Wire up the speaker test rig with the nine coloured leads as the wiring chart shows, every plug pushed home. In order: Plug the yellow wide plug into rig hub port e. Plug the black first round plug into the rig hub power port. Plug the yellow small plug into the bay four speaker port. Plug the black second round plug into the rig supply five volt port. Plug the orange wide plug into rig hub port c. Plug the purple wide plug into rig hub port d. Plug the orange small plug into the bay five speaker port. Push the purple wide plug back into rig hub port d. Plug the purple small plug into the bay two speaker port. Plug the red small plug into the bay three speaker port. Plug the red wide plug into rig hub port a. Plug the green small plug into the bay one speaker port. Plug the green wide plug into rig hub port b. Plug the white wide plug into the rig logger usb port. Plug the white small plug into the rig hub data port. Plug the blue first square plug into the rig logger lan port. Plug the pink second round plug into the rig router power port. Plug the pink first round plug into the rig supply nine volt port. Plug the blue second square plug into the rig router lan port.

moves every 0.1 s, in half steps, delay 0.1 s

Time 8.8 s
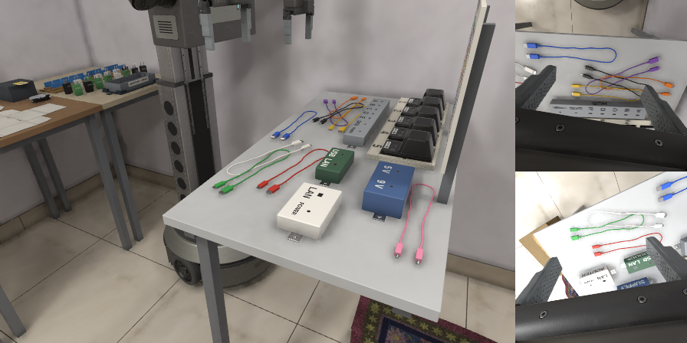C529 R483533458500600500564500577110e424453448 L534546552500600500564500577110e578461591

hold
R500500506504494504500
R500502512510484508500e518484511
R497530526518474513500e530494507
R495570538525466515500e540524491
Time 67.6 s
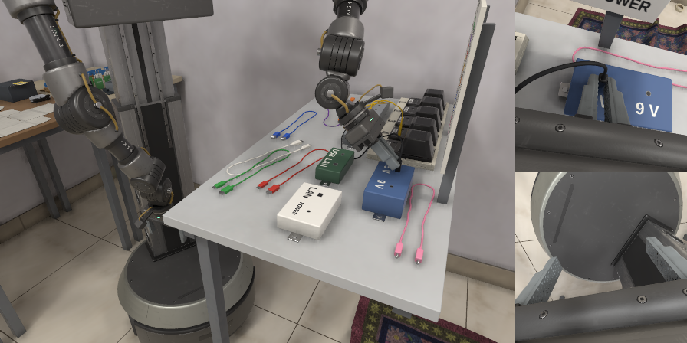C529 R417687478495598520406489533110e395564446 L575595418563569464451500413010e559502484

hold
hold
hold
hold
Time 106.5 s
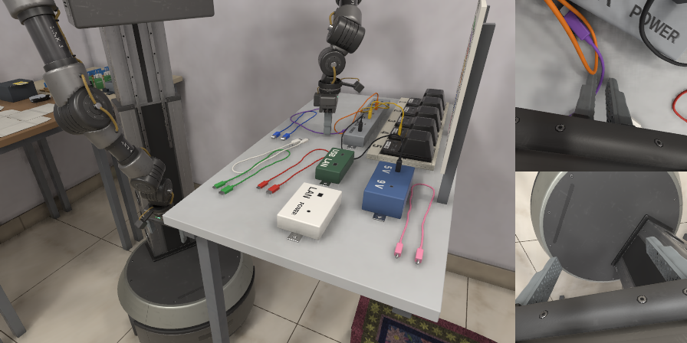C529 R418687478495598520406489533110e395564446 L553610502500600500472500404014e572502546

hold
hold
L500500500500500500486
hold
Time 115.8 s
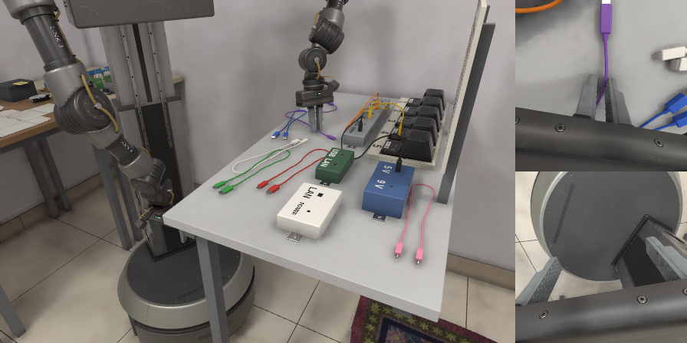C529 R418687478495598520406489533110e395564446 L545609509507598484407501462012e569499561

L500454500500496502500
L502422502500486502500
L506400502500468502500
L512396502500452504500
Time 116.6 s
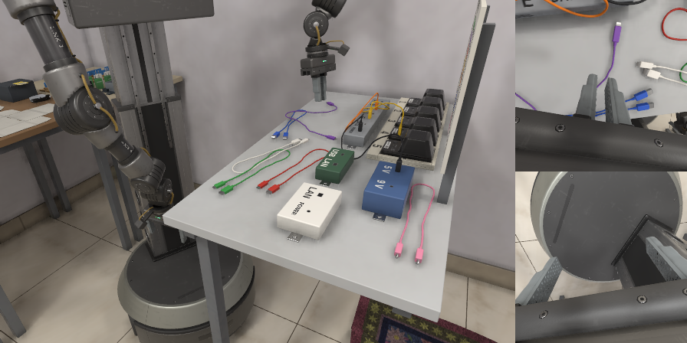C529 R418687478495598520406489533110e395564446 L548583510509599486428497431012e569485568

L536456509502440506500
L538462509502440506500
L540468509500440504500
L542474511500440504500
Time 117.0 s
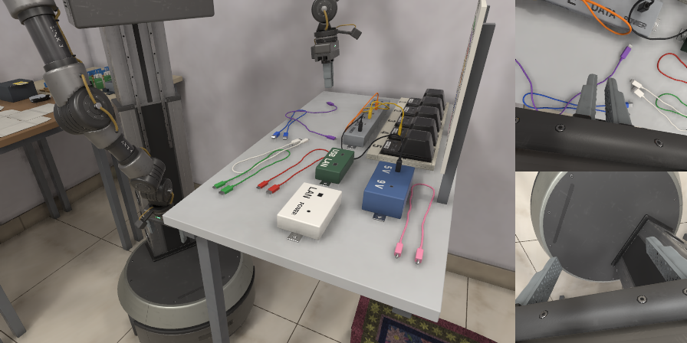C529 R418687478495598520406489533110e395564446 L556573513510599490467494406012e568480572

L542478511500442506500
L544482512500440506500
L544486512500442506500
L544490512500442504500
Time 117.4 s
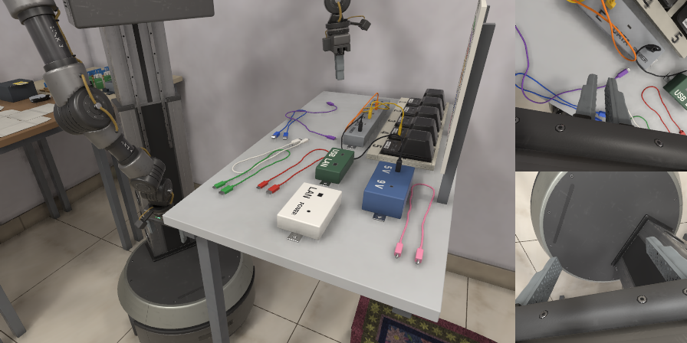C529 R418687478495598520406489533110e395564446 L563569515510599494502493400012e567478574

L544494512500442504500
L544500512500440506500
L542502511500440506500
L540508511500442506500
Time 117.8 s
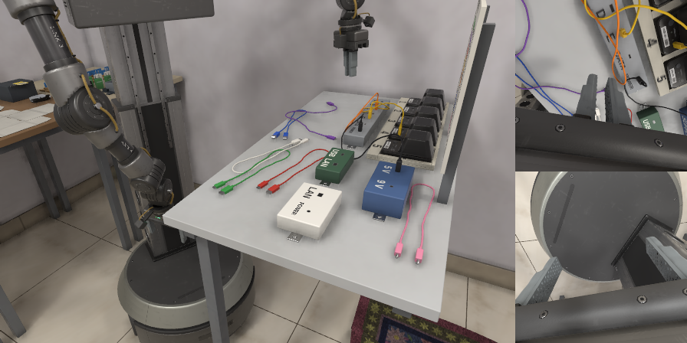C529 R418687478495598520406489533110e395564446 L573568517507600497546494411012e567477575

L538514509500442504500
L536522507500442504500
L532528507500442504500
L528538507500440506500
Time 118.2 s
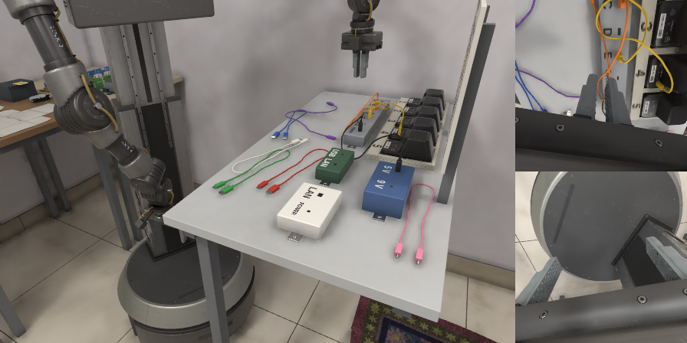C529 R418687478495598520406489533110e395564446 L581571519505600499577496436012e567478573

L526552507498440504500
L520566505498446504500
L512580504500456504500
L506578502500470502500e511526470
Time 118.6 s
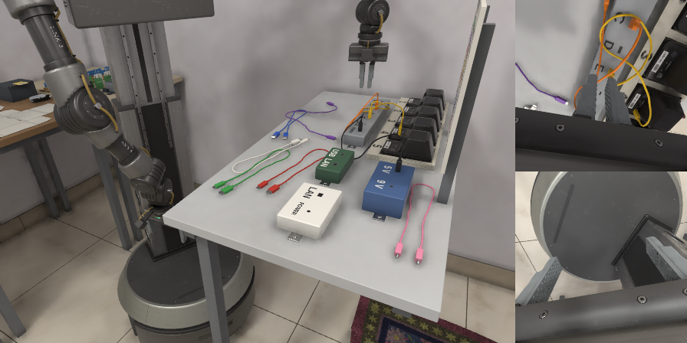C529 R418687478495598520406489533110e395564446 L585582520501600500595499470012e569483569

L502568500
L502542498
hold
hold
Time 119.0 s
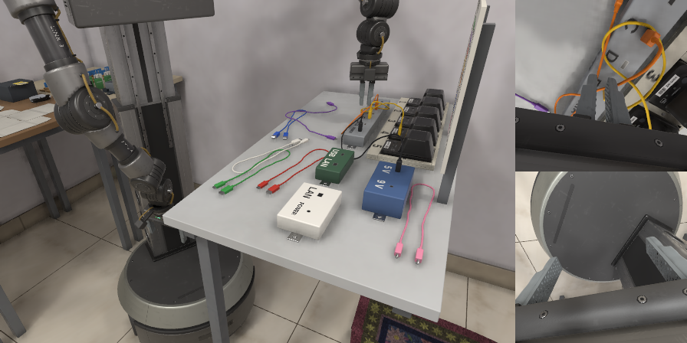C529 R418687478495598520406489533110e395564446 L586594520500600500598500480012e570486566

hold
hold
L496518500
L494534502500500502500
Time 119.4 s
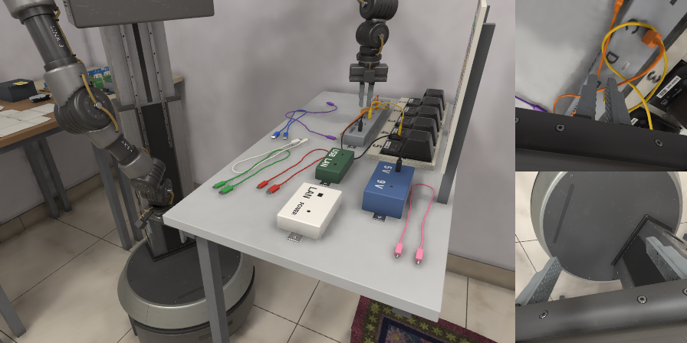C529 R418687478495598520406489533110e395564446 L586594520501600500598499480012e570486565

L492540502
L498534500
L498520498
hold
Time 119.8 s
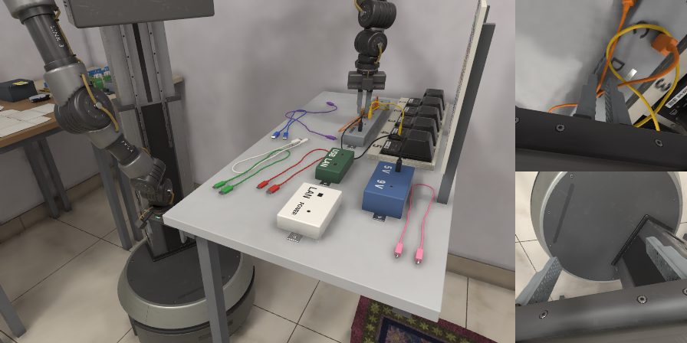C529 R418687478495598520406489533110e395564446 L585601521500600500598500480012e571489563

L498506500500500500488
hold
hold
hold
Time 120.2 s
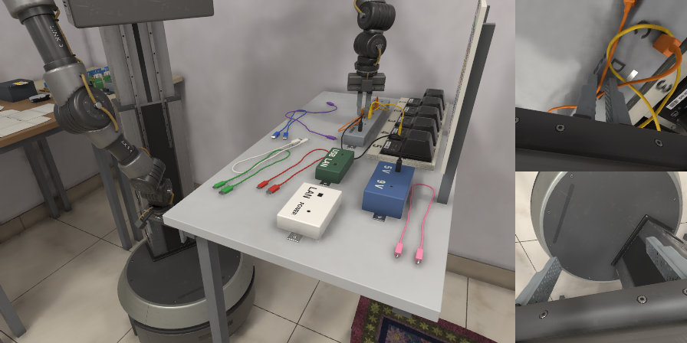C529 R418687478495598520406489533110e395564446 L585601520501600499598499480005e571489563

hold
hold
hold
hold
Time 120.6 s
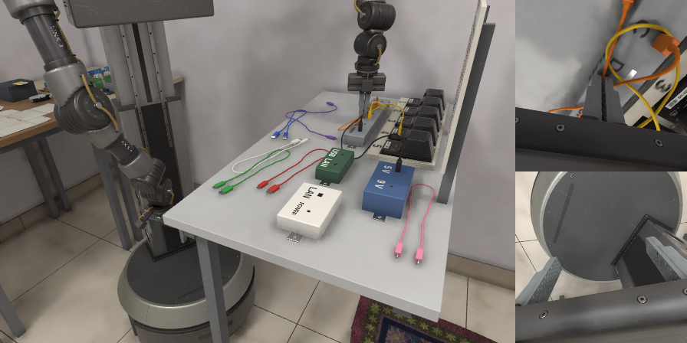C529 R418687478495598520406489533110e395564446 L585601520501600499598499480003e571489563

L498486500
L498468498
L502454492
L504450490
L506448490
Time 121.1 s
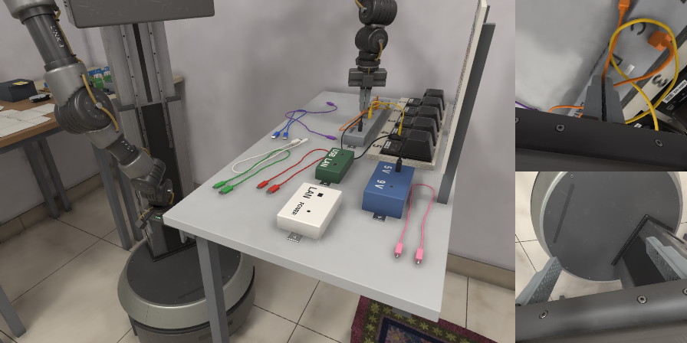C529 R418687478495598520406489533110e395564446 L585596520500600500598500480003e570487565

L504450490
L504452490
L504452488
L504452490
